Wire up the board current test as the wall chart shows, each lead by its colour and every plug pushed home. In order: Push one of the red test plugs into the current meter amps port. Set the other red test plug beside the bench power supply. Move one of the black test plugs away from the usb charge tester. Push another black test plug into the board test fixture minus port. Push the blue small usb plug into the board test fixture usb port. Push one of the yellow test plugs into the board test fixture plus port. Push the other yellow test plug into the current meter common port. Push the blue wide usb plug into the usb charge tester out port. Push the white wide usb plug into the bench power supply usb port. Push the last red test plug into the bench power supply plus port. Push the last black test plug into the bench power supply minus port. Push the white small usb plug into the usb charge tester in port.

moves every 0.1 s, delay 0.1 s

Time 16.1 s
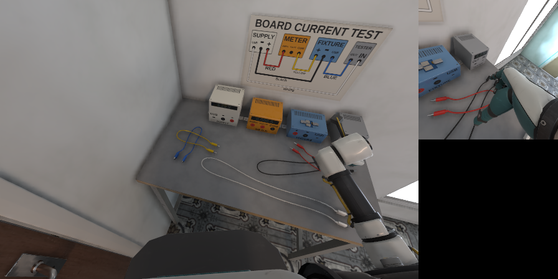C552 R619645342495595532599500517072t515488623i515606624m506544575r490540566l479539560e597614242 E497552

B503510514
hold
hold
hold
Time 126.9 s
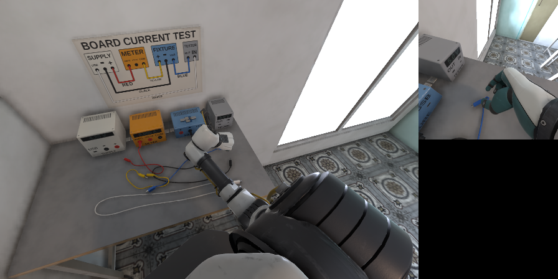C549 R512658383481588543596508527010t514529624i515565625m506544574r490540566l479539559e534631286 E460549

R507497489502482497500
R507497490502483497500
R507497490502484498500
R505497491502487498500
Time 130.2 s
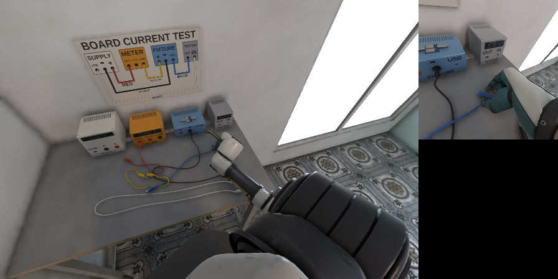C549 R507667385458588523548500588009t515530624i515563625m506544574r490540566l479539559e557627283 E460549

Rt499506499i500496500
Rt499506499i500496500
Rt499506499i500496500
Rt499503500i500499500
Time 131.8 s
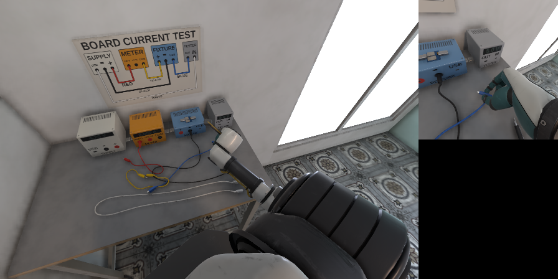C549 R507660386458589518553508585000t516538624i516557625m506544566r491540558l479540553e557626288 E460549

R491496506475517508500r499501499l500501499
R493497505476517511500
R494497504476517513500m500501499r499501499l500501499
R495498503478516515500
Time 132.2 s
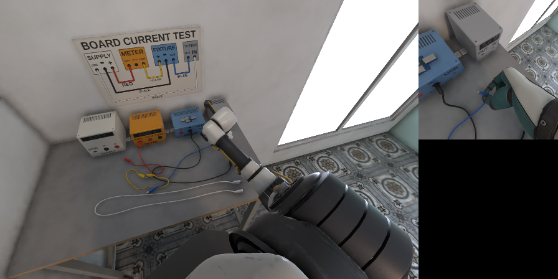C549 R503659387449586498567541561000t516538624i516557625m507544564r490541557l478541551e549622301 E460549

R495497503480517517500
R495498502482517519500
R494498502484517521500
R494499501487517523500
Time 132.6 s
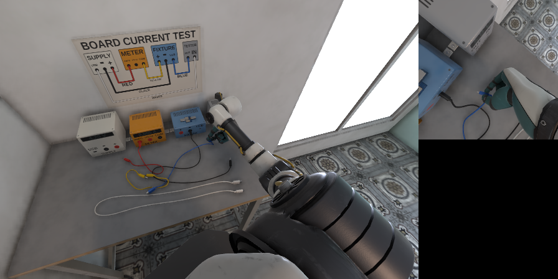C549 R500658388429569490564571529000t516538624i516557625m507545563r490542556l478542551e550616310 E460549

R495500500489517524500
R495500500492517525500
R494500500494517526500
R493502501497516526500
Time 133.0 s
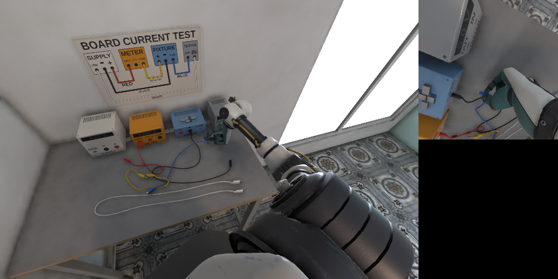C549 R497658390409541500541591502000t516538624i516557625m507545563r490542556l478542551e560611311 E460549

R492505502499514524500
R493510506501510516500
R495514509501505508500
R496511508501502502500
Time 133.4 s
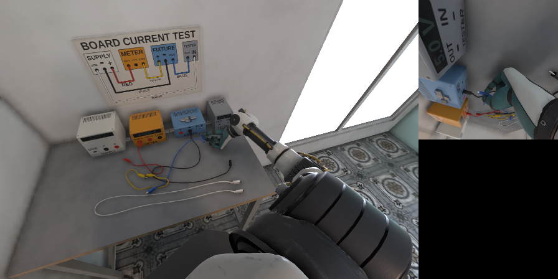C549 R494659392402511518510599494000t516538624i516557625m507545563r490542556l478542551e565611308 E460549

hold
hold
hold
hold
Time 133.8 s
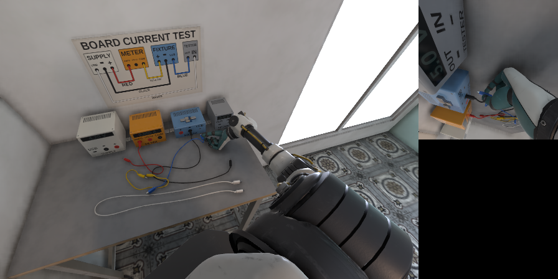C549 R493662394402508520508600495000t516538624i516557625m507545563r490542556l478542551e562612308 E460549

hold
hold
R502489492500497498500
R504481486500493495500
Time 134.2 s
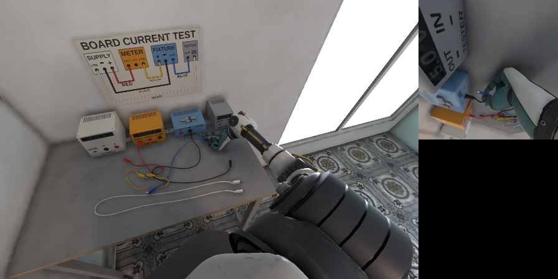C549 R493662394402509520508600495000t516538624i516557625m507545563r490542556l478542551e561612308 E460549

R505483489501485490500
R503492496502478486500
R501497500505474483500
R500498500507473483500
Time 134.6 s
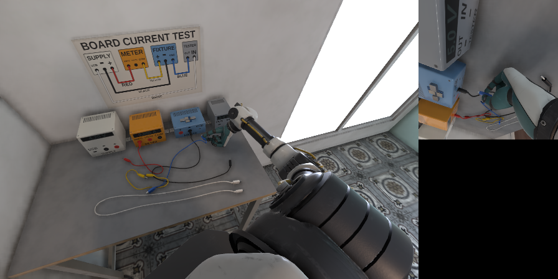C549 R495657390403524498524597501000t516538624i516557625m507545563r490542556l478542551e562609312 E460549

R500498500509472484500
R500498499511472485500
R500499497513473487500
R500499497514473488500
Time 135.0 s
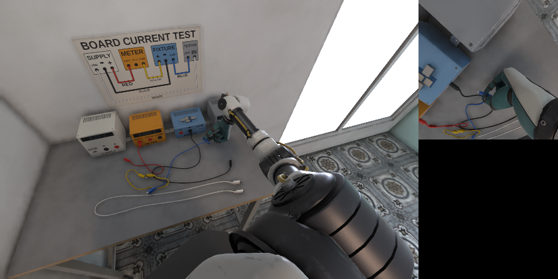C549 R497658389418546467539588526000t516538624i516557625m507545563r490542556l478542551e550610317 E460549

R500499497516473490500
R500498497517474493500
R500500495518473496500
R501500495518473498500
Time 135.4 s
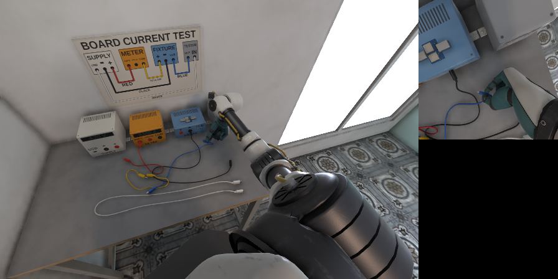C549 R498659388440565453534574559000t516538624i516557625m507545563r490542556l478542551e544612317 E460549

R501499495518474501500
R502499495518474503500
R502500495517474505500
R502500496517473507500
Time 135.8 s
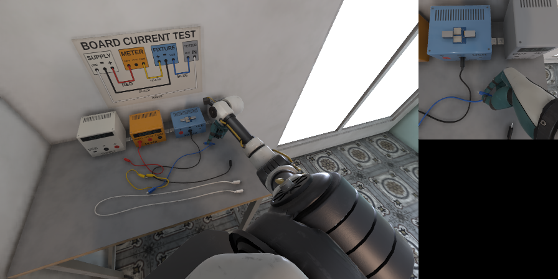C549 R499660386458577452505555583000t516538624i516557625m507545563r490542556l478542551e548614313 E460549

R502500496515474510500
R503500496514475512500
R503500496511477512500
R502501496508481510500
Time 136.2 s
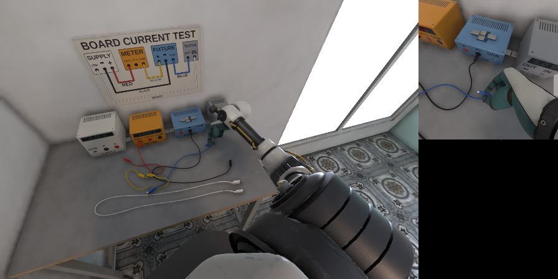C549 R500661385464581454467535588000t516538624i516557625m507545563r490542556l478542551e557613311 E460549

R501504497505487507500
R500508498503493505500t501513495r500501500
R500510499
R500511499500499501500
